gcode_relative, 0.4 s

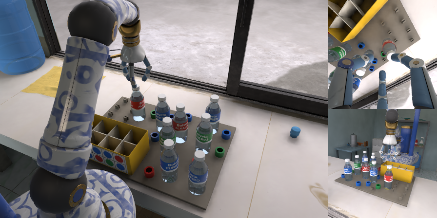R 509 256 224, 0 0 -100, 81 59 0, 47, tips 0 -32 146, 28 16 147, -27 16 146. Base. Camera -18 -388 748, 56 54 -63, 67 -74 -3

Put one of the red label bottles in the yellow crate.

G91 G1 X11.5 Y21.1 Z-11.9 A0.0 B0.0 C-0.2 S46.6
